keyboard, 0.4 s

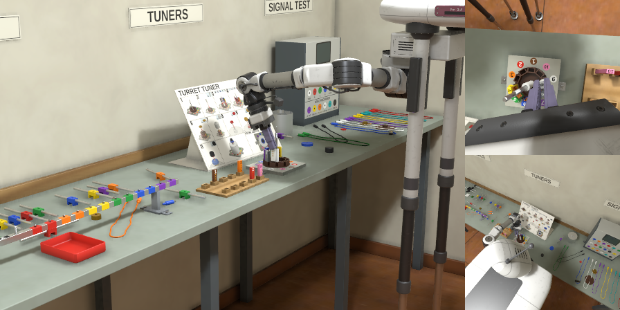R 130 571 2395, 36 93 -12, -32 0 -95, 8. Base. Camera 659, 0 24 97, 100 1 0

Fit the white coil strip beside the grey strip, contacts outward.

> f8 x3
